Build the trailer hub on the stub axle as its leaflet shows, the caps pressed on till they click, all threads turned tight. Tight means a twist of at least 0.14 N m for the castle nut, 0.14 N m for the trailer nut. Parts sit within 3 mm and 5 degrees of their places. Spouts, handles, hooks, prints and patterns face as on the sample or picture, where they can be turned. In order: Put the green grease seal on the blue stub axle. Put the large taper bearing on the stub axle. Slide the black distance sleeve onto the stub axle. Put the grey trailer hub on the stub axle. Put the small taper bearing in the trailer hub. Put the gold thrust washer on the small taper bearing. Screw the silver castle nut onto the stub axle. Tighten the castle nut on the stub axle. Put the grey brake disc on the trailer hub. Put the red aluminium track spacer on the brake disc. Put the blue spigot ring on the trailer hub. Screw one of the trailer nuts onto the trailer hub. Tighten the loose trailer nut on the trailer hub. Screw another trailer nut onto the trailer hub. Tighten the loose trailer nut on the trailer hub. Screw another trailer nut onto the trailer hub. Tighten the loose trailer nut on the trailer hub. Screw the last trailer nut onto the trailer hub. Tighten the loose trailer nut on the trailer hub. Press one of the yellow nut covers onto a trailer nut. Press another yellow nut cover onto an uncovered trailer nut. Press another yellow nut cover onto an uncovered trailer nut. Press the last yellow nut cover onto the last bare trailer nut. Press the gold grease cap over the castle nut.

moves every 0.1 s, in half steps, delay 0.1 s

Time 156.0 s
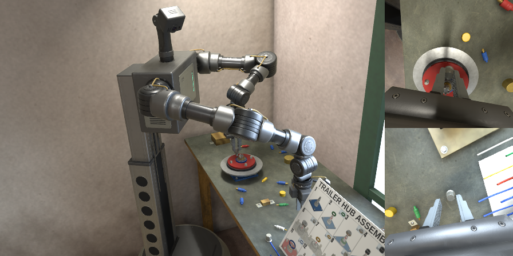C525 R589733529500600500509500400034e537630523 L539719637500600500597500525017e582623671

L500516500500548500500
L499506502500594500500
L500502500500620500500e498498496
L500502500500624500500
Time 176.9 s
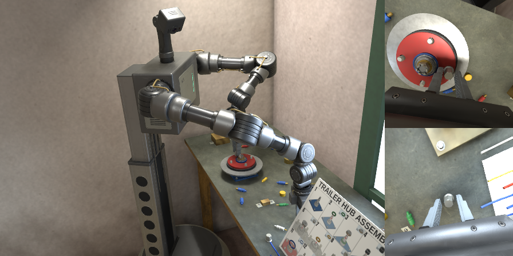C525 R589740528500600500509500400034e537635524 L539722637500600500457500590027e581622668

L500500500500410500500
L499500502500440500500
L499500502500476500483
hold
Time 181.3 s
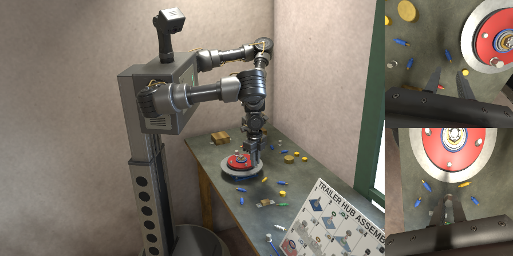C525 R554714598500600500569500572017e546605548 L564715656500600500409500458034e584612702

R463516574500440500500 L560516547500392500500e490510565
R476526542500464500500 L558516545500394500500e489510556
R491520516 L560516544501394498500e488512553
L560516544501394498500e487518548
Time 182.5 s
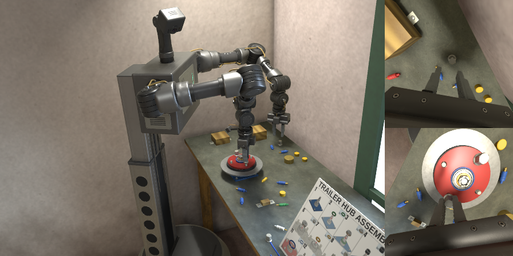C525 R547718611500600500536500593017e548606566 L602729686499600500590500456034e577625730

L511526508501476498500
hold
hold
hold
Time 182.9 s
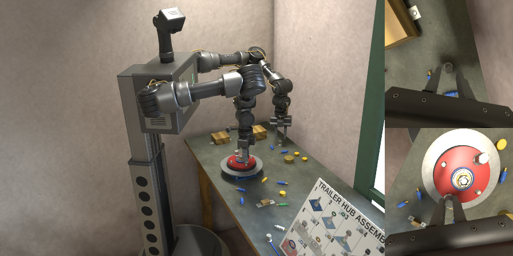C525 R547718611500600500537500593017e548606566 L604733688500600500596500471034e576630730

R500502500e501510496
R500506500e503518490 Le503494500
R498514499e503528490
R498520499500508500500e503534492
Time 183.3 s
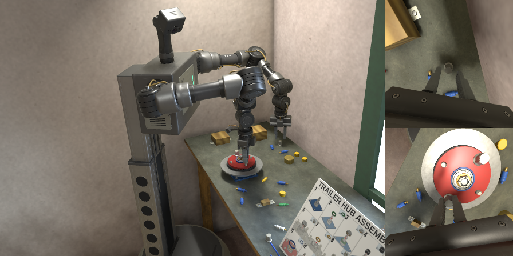C525 R547719611500600500537500593017e549608565 L604733688500600500595500470034e577629730

R498516499500550500500
R500508500500594500500
R499502502500618500500
R499502502500624500500
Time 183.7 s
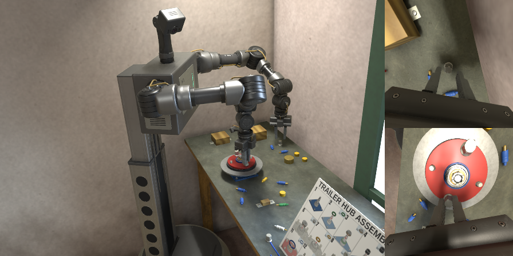C525 R547721611500600500573500569017e549614563 L604733688500600500595500470034e577629729

R499502502500626500500
R499502502500624500500
R499502502502626501500
R502502501502626501500e498524489
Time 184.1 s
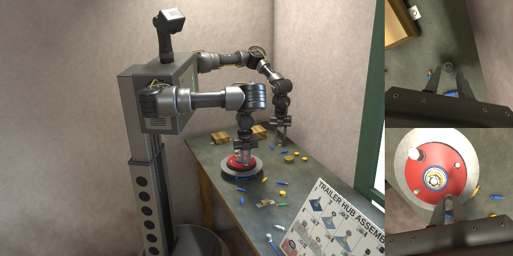C525 R547721611500600500599500488017e549620559 L604733688500600500595500470034e577629729

R502502501500626500500e500510497
R502502501500624500500
R500502500500624500500
R500502500500624500500e497524490
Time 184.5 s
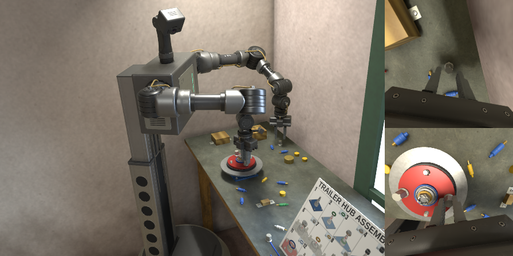C525 R547721611500600500553500415017e549624558 L604733688500600500595500470034e577629729

R500502500500626500500e499508494
R500502500500626500500e500502503
R500502500500624500500e500496503
R500502500500626500500
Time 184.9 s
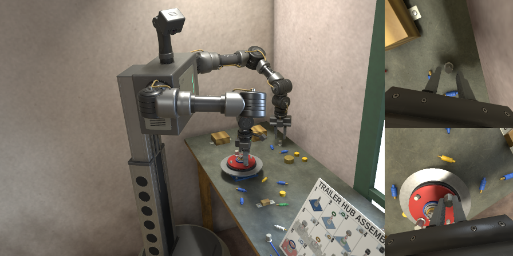C525 R547721611500600500468500405017e549627557 L604733688500600500595500470034e577629730

R500502500500626500500e500502500
R500502500500626500500e500494503
R498502499500624500500
R498502499500626500500e500498500
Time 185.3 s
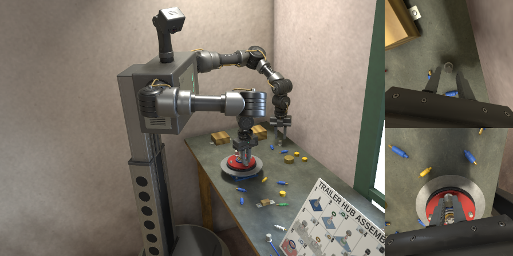C525 R547721611500600500406500466017e549626557 L604733688500600500595500470034e577629729

R498502499500624500500e502494501
R498502499500624500500
R498502499500624500500e500502500
R497502498500616500500e500498500
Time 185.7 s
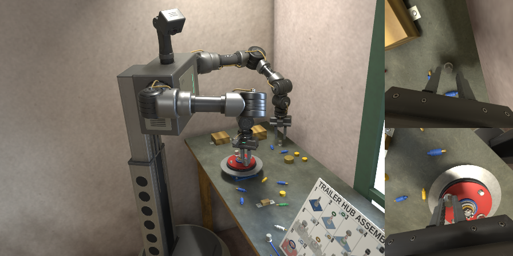C525 R547721611500600500414500551017e549627557 L604733688500600500595500470034e577629730

R497502498500576500500 L498500499
hold
hold
hold
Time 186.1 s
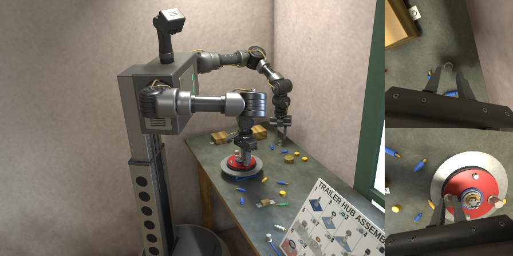C525 R547721611500600500445500584017e549627556 L604733688500600500595500470034e577629730

R500500500500500500500
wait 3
R498500499500498500510
R498500499500490500500
R498500499500450500500
R498500499500406500500
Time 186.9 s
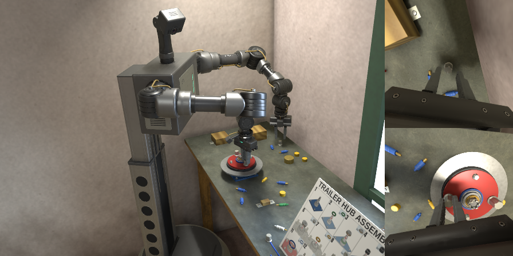C525 R547721611500600500440500580024e549626556 L604733688500600500595500470034e577629730

R498500499500382500500e502474511
R499500502500378500500
R500498500500378500500
R500498500500378500500e502476511
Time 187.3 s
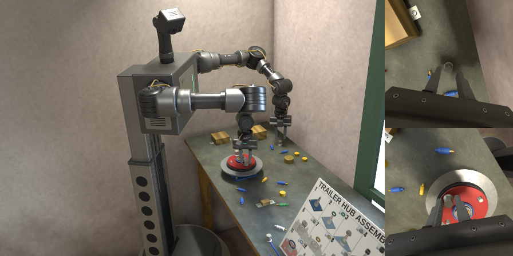C525 R547722611500600500401500511027e549622558 L604733688500600500595500470034e577629730

R500498500500378500500
R500500500500378500500e501472516
R500500500501378498500
R500500500500378500500
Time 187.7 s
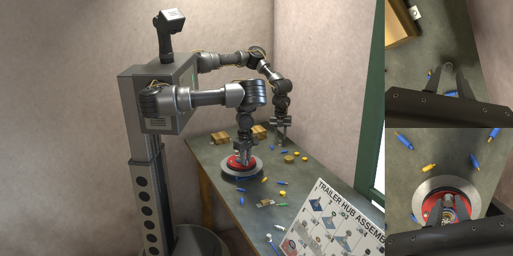C525 R547721611500600500428500431027e549617561 L604733688500600500595500470034e577629729

R500500500500378500500e500488507
R500500500500378500500
R500500500500378500500e501502496
R500498500502378501500
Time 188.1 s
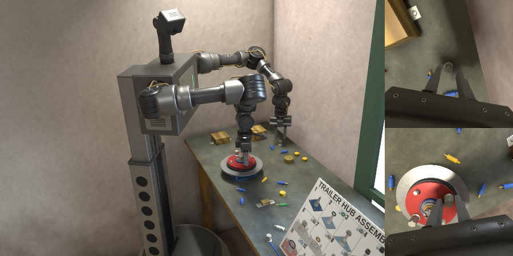C525 R547721611500600500506500400027e549614563 L604733688500600500595500470034e577629730

R498500499502378501500e500496500
R501500498501378498500e500506497
R500500500501378498500
R500500500500378500500e500500500
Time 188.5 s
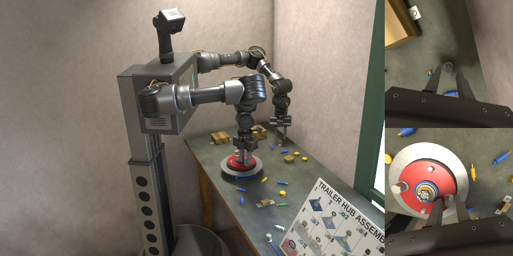C525 R547722611500600500580500440027e549614563 L604733688500600500595500470034e577629729

R500498500500378500500e500502500
R497500500500378500500
R500500500500376500500e501502496
R500500500500378500500
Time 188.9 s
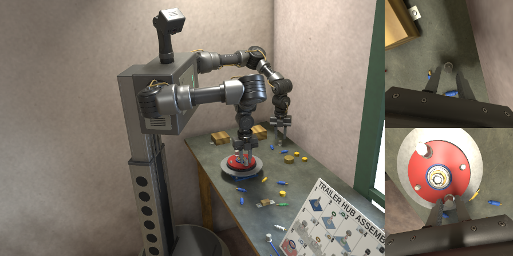C525 R547721611500600500597500522027e549614563 L604733688500600500595500470034e577629730

R500502500500378500500
R500500500500386500500e501500496
R500498500500426500500
R498500499500470500483
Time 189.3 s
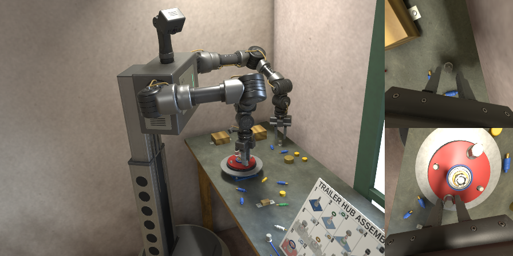C525 R547721611500600500550500587027e549613564 L604733688500600500595500470034e577629729

hold
R500500500500510500500
R500500500500550500500
R500500500500594500500
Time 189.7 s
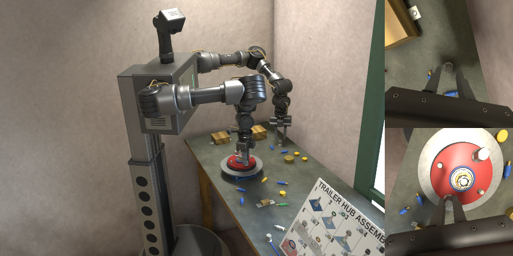C525 R547721611500600500550500587017e549614563 L604733688500600500595500470034e577629730

R500500500500620500493
R498500499500624500500
R498500499500624500500
R498500499500624500500
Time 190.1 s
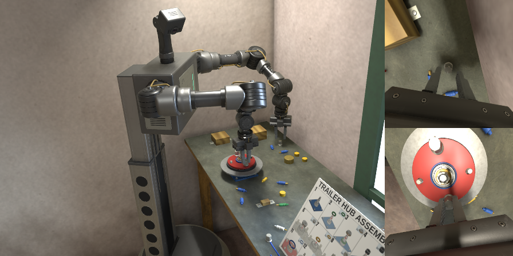C525 R547721611500600500598500522017e549619560 L604733688500600500595500470034e577629730

R498500499500624500500
R498500499500626500500
R498500499500626500500
R498500499500624500500e499508494
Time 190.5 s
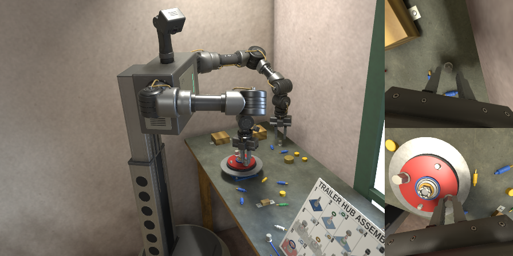C525 R547722611500600500579500438017e549625557 L604733688500600500595500470034e577629730

R498500499500624500500e500496503
R498500499500624500500
R497500500500624500500e500500500
R497500500500626500500e500494503
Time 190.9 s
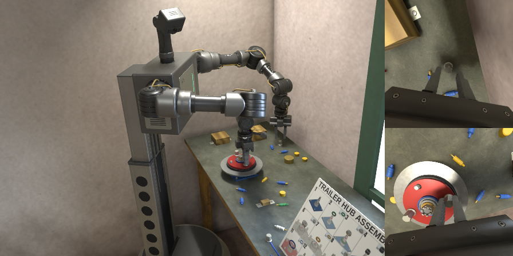C525 R547722611500600500503500400017e549627556 L604733688500600500595500470034e577629729

R497500500500626500500
R497500500500626500500e500500503
R497500500502624501500e502492501
R499500502500624500500
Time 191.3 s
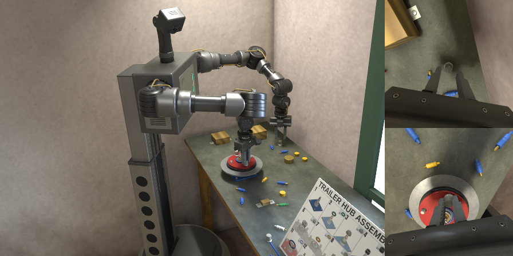C525 R547722611500600500424500435017e548627556 L604733688500600500595500470034e577629729

R499500502500626500500e500498503
R499500502502624501500
R499500502500624500500e500502497
R499500502500624500500e501494506
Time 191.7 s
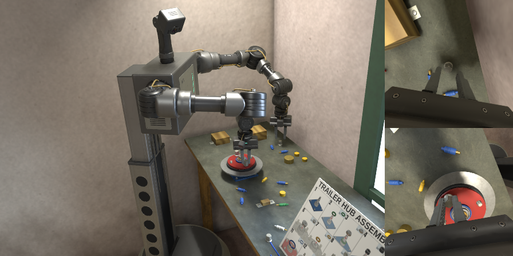C525 R547722611500600500402500518017e549626557 L604733687500600500595500470034e577629729

R499500502500624500500
R499500502500618500500e499510494
R500500500502576501500
hold
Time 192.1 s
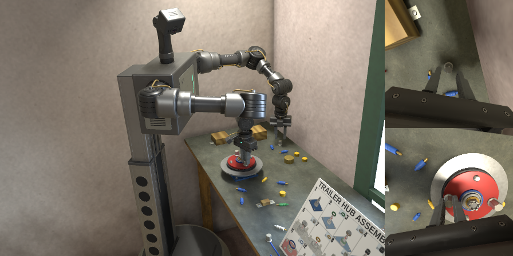C525 R547722611500600500448500585017e548627557 L604733688500600500595500470034e577629729

hold
R500500500500500500500
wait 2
R500500500500500500510
R500500500500490500500
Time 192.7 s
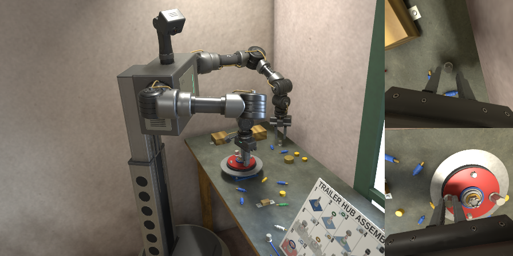C525 R547722611500600500452500588017e548628556 L604733688500600500595500470034e577629730

R500500500500450500500
R500500500500406500500
R499500502500384500500e501478508
R499500502500378500500
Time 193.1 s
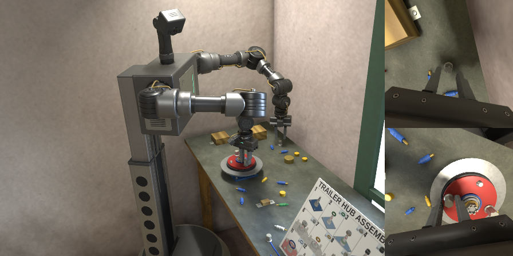C525 R547722611500600500419500559027e549627557 L604733688500600500595500470034e577629730

R500498500500378500500e502470511 Le501500498
R498500499500378500500
R500498500500376500500
R500498500500378500500e502470511
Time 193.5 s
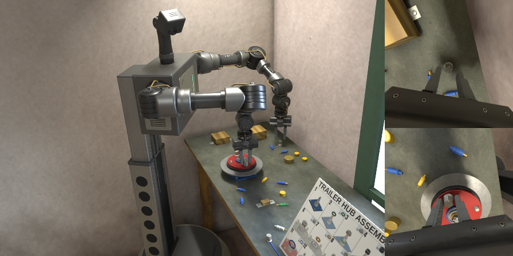C525 R547722611500600500403500476027e549621559 L604733688500600500595500470034e577629730

R500500500500378500500
R500500500500378500500
R500500500502380501500
R501500498500378500500e500490500
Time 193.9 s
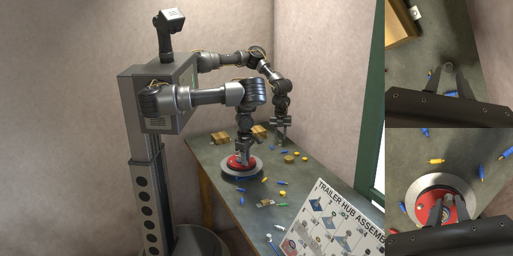C525 R547722611500600500455500411027e549616562 L604733688500600500595500470034e577628729

R500500500500378500500
R498500499500376500500e500500500
R500498500500378500500e501500496
R500500500500380500500
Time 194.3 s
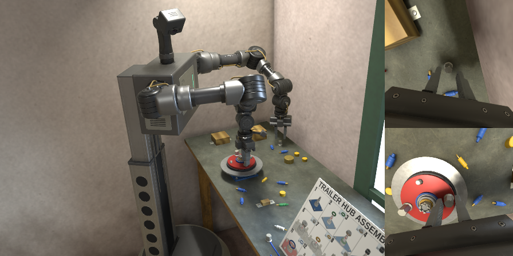C525 R547722611500600500540500408027e549614563 L604733688500600500595500470034e577629730

R500500500500378500500e501504496
R500500500502378501500
R500500500502376501500e500498497
R501500498501378498500e500496500
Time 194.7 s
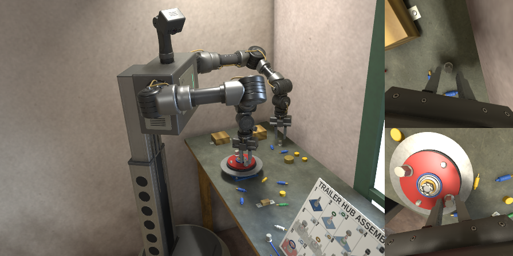C525 R547722611499600500596501471027e549615563 L604733688500600500595500470034e577629729

R498500499501378498500
R498500499500378500500e500504500
R499500502500378500500
R500500500500386500500
